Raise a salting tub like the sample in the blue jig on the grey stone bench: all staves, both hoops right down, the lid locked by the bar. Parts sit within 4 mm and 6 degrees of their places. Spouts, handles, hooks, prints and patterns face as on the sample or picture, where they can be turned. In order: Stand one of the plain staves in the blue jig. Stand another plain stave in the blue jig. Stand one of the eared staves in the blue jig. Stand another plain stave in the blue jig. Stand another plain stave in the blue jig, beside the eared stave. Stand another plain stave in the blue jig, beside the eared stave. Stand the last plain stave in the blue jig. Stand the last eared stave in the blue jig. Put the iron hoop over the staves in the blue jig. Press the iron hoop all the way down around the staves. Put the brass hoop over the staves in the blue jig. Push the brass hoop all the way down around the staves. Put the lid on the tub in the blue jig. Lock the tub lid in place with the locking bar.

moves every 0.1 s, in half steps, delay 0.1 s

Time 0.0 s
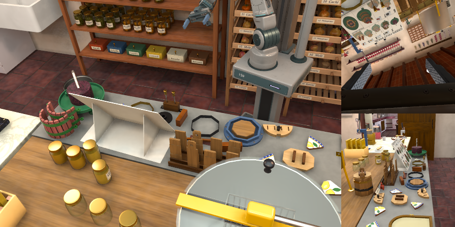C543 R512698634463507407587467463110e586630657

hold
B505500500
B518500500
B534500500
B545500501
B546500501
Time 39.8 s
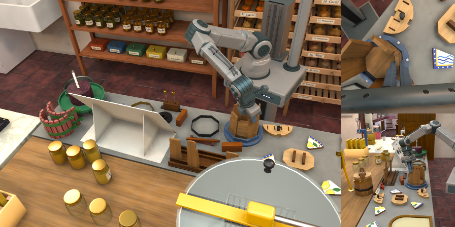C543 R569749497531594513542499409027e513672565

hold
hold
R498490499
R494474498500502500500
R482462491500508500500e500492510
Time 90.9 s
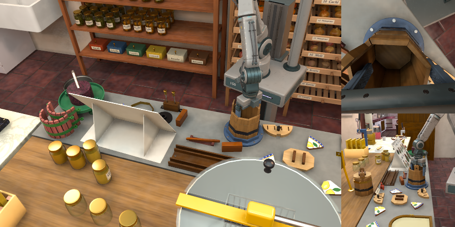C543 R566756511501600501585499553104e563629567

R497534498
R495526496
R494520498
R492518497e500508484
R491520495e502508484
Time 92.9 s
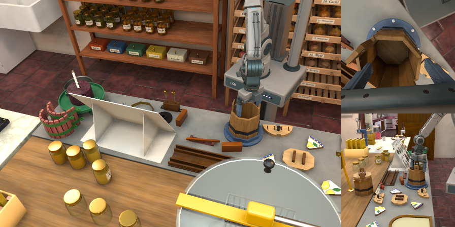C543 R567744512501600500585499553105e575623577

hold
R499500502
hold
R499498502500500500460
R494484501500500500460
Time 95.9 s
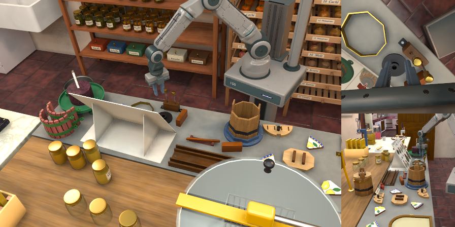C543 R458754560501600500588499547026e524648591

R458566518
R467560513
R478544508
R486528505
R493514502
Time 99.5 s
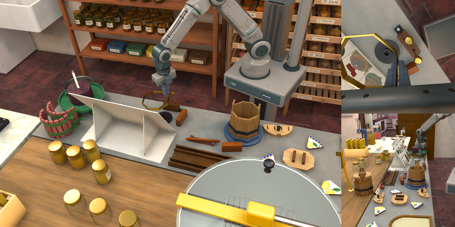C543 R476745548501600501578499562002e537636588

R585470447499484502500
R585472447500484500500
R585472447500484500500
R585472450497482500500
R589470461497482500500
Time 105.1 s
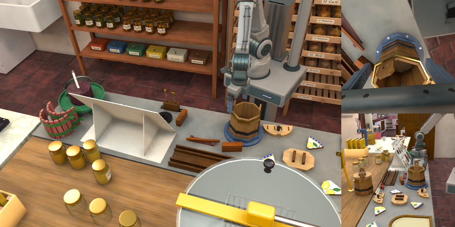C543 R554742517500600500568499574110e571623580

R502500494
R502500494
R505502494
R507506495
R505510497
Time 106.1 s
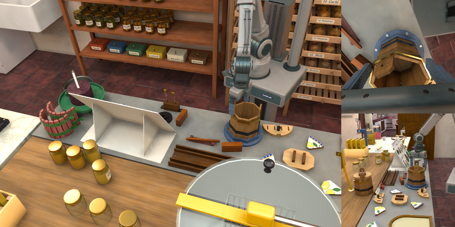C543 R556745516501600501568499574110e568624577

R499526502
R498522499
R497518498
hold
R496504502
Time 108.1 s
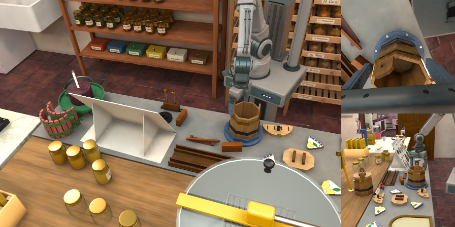C543 R556746516500600501568499574110e568624577

R496522502
R498518503
R498520503
R498524503
hold
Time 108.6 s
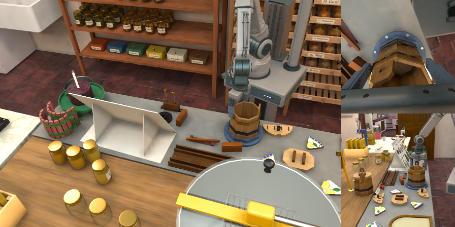C543 R556748516501600500567499574110e566625576

R498518503
R498504503
R496486505
R492468507
R491456508
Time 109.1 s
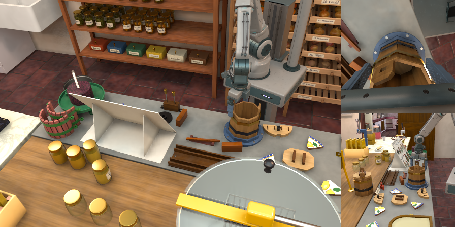C543 R555745517501600500568499574110e569624578

R495472506
R499490502
hold
hold
R508496496500494500464
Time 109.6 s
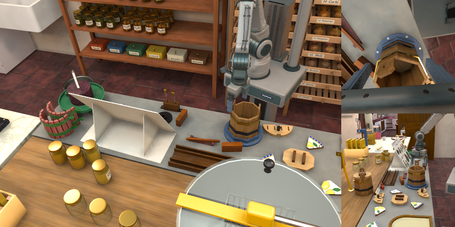C543 R554741517500600500568499574110e571623581

R520492490500484500500
R546492480500466500500
R571494471500450500500
R586496465500438500500
R591500462500434500500e491508473
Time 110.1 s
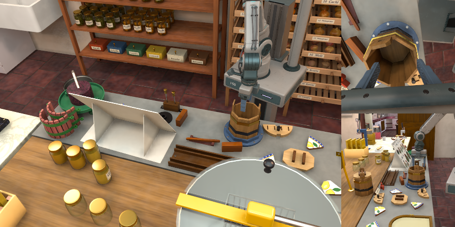C543 R568739511500600500537500593074e573623578

R591506462500436500500
R586514461500438500500
R583526458500438500500
R577536454500438500500
R564542441500438500500
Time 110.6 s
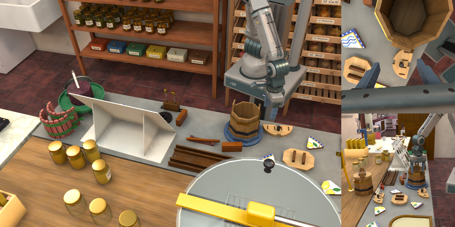C543 R591745500499600500477499597074e569629563

R552544427498438499500e470560405
R546544419500438497500
R543544416498438499500
R542544414497438500500
R541544415499438502500
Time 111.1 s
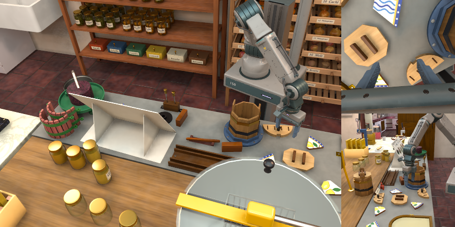C543 R605757478500600500426500568074e564647538

R537542420500444500500e502578426
R534536427498452499500e505572438
R525526448498470499500e509550459
R515514471497486500500e508528476
R505506487e505510491
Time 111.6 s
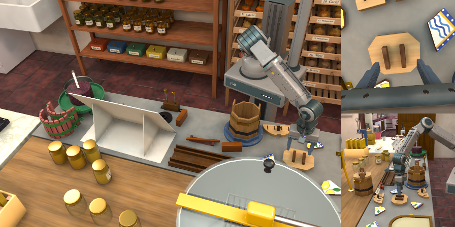C543 R612766462500600500407500537074e566663523

R502502497500500500500
hold
hold
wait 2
R500512500
R500528500500498500500
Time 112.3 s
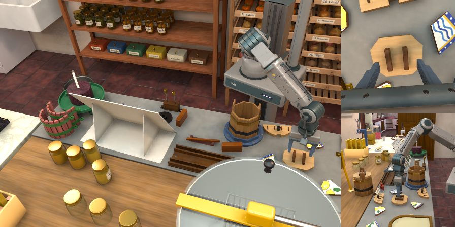C543 R613767461500600500407500537074e566664522

R503538500
R504540501
R503526500
R500510500500500500460
R499500502500500500460
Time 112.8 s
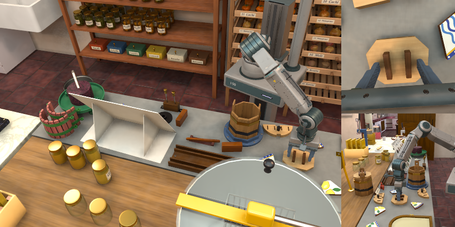C543 R613775461500600500407500536069e567668520

R499500502500500500460
R500500500500500500490
R500496500500500500490
R498484503500502500490
R494468508500506500500
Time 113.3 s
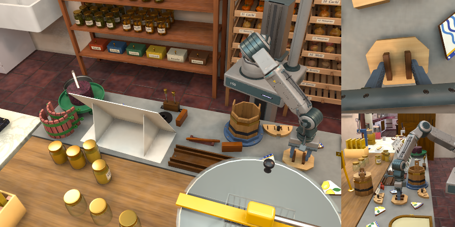C543 R613774462500600500407500536051e567667520

R481442521500518500500
R467420533500528500500e478440551
R458410541501536498500
R455410544501540498500
R455410544502542501500
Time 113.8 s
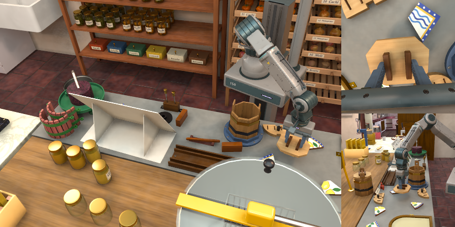C543 R604754470501600500420501560051e563651535

R455410544502542501500
R455410544500542500500e497438579
R454412543500542500500
R453418544501544498500
R450428547501546498500
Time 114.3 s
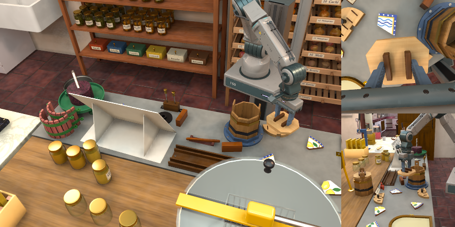C543 R592730482501600500450500587051e563633557

R441454556502554501500
R434480562502560501500
R428494566500566500500
R427498567500566500500e531474565
R430500567500562500500
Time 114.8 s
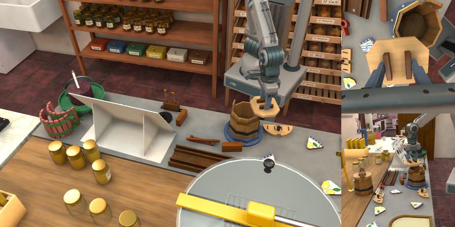C543 R574723499501600500505500600051e572623577

R436502559500554500500
R453502544502536501500
R470500525502518501500
R487500510
hold
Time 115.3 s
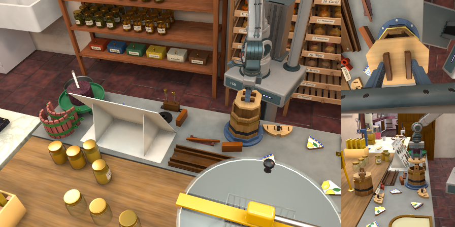C543 R563724509500600500534500594051e577621584

hold
hold
R497504500
R496510502499500502500
R498518503
R499526502
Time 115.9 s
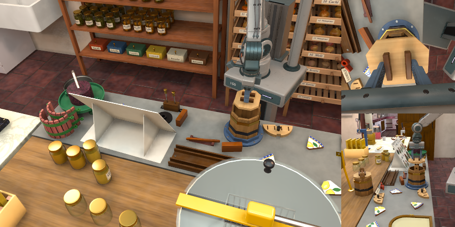C543 R562725509500600500534500594051e577621584

R500538500
R500546500
R500546500
R498536499
R499526502
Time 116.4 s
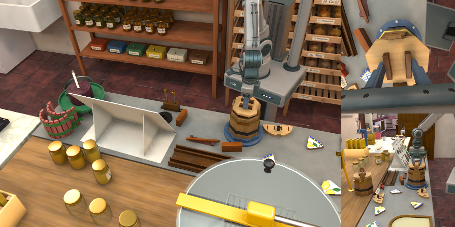C543 R562736509500600500534500594051e570624578

R498520503
R499516502
R499516502
hold
hold
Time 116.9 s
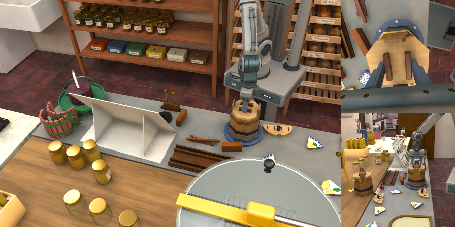C543 R562740509500600500534500594051e568624577

R500506500
R500502500
hold
R502500501
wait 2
R499502502502500501523
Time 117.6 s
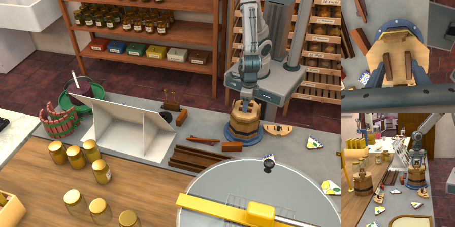C543 R562740509500600500534500594051e569624577

hold
hold
hold
R497492500
R492480501
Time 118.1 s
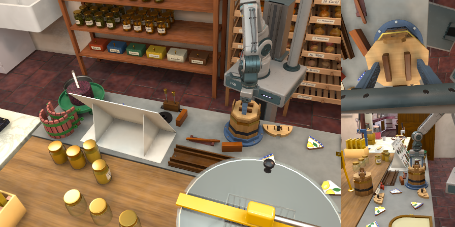C543 R562740509500600501534500594074e569624577

R474468507500498500500
R446458514500496500500
R424462519500494500460e495496529
R412478518500492500460
R418504502500492500460
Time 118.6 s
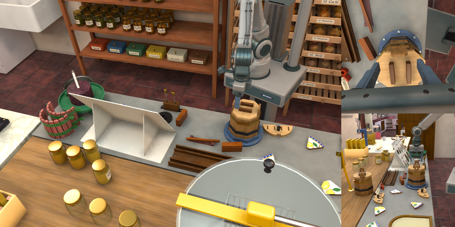C543 R549731512500600500531500595054e568623583

R434532471500494500486
R451554449500494500500
R466568440500494500500
R476580446499496502500
R483592454499496502500
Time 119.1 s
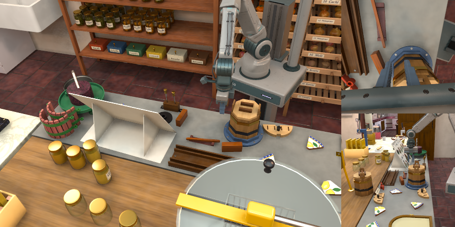C543 R534744503500600500525499597024e550634570

R486592463e449554442
R488586470
R492568478497500500500
R497544485
R497522490
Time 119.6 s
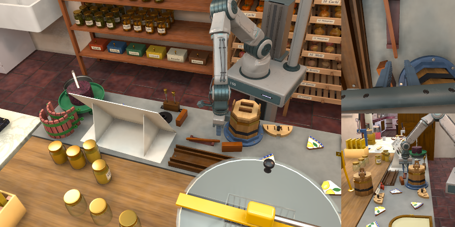C543 R531766494500600500523500597024e540646557

R497508498500500500500
hold
hold
hold
hold
R500510500
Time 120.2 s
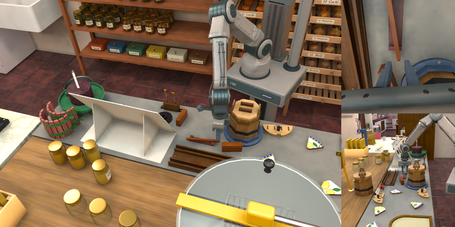C543 R531768494500600500523500597024e540647557

R502520501
R502530501
R502534501
R500532500
R501524498500498500500
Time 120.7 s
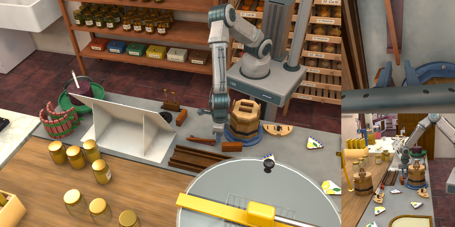C543 R531775494500600500523500597024e538650553

R500512500
hold
hold
R500500500500500500476
hold
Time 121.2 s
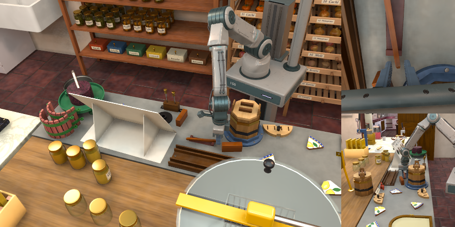C543 R531777494500600500522500598013e538651552

hold
hold
R500498500
R500488500
R500472500
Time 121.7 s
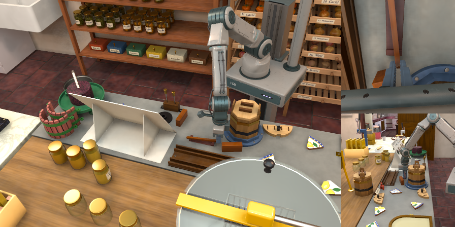C543 R531776494500600500522500598008e538651552

R502452501e506476528
R502434501
R499428502
R500426500
R502426501
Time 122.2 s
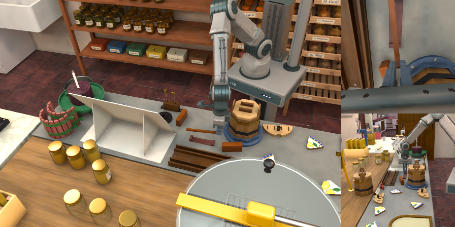C543 R531759494500600500522500597008e542642561

R502428501
R500428500e518474529
R500428500e518476529
R500426500e522478527
R506428499e526478523
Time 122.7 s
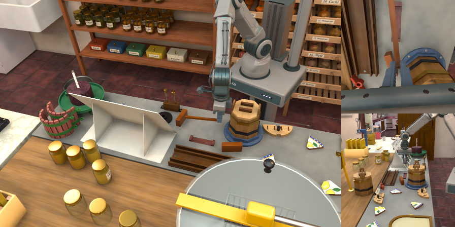C543 R531739494500600500522500597008e548635569

R518440499e528480517
R540456498500502500500e531480512
R569476496500504500500
R593492494
R603500494501504498500
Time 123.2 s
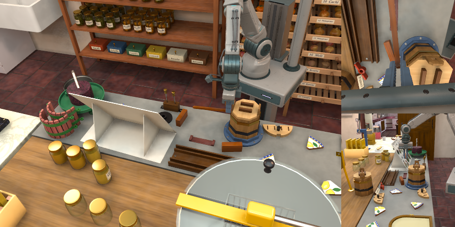C543 R545728493500600500524501597008e558629571

R605500496501504498500
R605500496500504500500
R605500496500504500500
R605500496501504498500e526496490
R603500494501504498500e523498487
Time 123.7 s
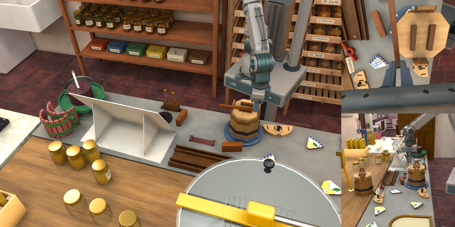C543 R574728492500600500528500596008e568627569

R603500494500504500500e526500483
R606500494498504499500e528500481
R605500496498504499500e526502477
R601500495501504498500
R598500495
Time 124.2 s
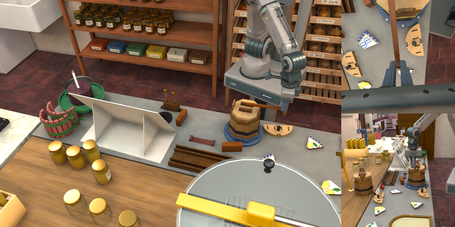C543 R603728490500600501532499595008e575627563

R591500495498502499500
R566504496498502499500
R542512498
R518530496
R504546498
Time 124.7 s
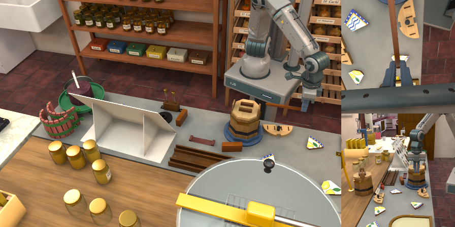C543 R619732489500600500533499594008e580630556

R500544500
R499532502
R499516502
hold
R500500500
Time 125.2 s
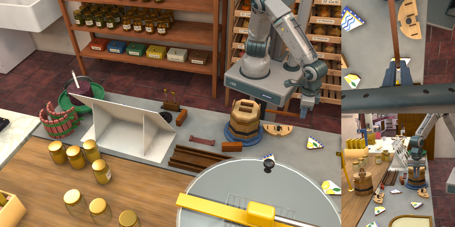C543 R619739489501600500533499594008e580632552

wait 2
R493500502
R488500503500502500500
R481498505502502501500
R477498507
R477500507e487498510
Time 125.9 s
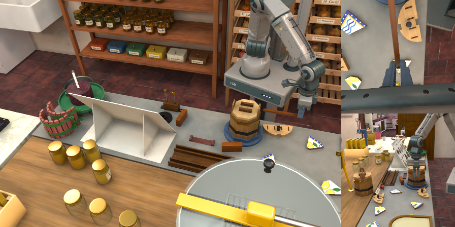C543 R615739490500600501534499594008e579631554

R477500507e487498510
R475498509e490496513
R471498511
R456500517
R444502520
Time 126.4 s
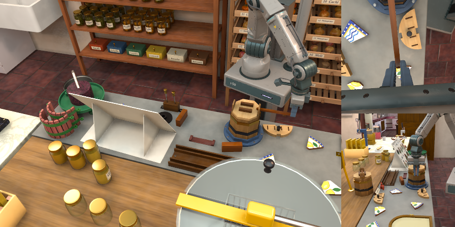C543 R607739493500600501534499594008e576629558

R437500522
R437500522
R450500519
R463500514
R481500505
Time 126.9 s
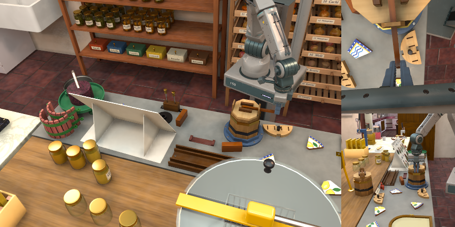C543 R592739498501600501534499594008e573627566

hold
R500500500
hold
R499500502
R493500502
R485500506
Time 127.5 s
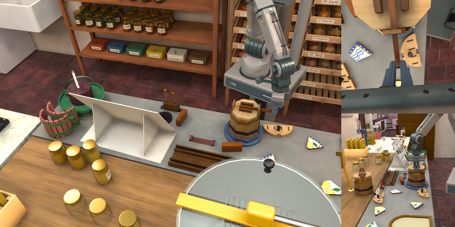C543 R591739499500600501534499594008e573627566

R478500508
R474500510500502503500e490498510
R473500509e490498510
R475500509e495498509
R475500509
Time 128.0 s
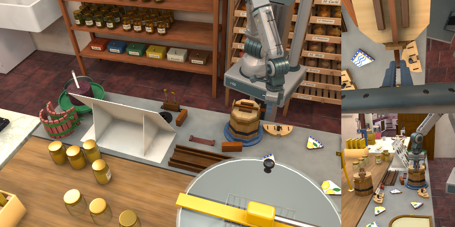C543 R585739501499600501534499594008e571626569

R475500509
R479500507
R485500506
hold
hold
